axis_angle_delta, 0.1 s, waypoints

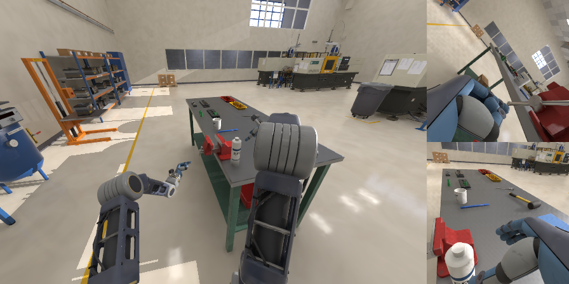R 743 -407 221, 48 46 -75, 69 -73 0, 74, tips 12 -4 105, 18 83 105, 3 82 105, -10 83 102. L 886 -90 3, 24 -95 20, -97 -22 13, 0, tips 18 -38 68, 15 -38 104, 5 -37 62, -9 -34 55. Camera 149 -26 574, 83 -25 -50, -29 -96 0

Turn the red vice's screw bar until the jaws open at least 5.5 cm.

right position: 0.4 0.2 -0.7; rotation: 0.24 -0.02 0.97 0.1; gripper: 7.4; thumb: 0.0 0.0 0.0; index: 0.0 0.0 0.0; ring: 0.0 0.0 0.0
left position: -0.1 -1.1 -0.5; rotation: -0.86 0.03 -0.52 0.2; thumb: 0.0 0.0 0.0; index: 0.0 0.0 0.0; middle: 0.0 0.0 0.0; ring: 0.0 0.1 0.1
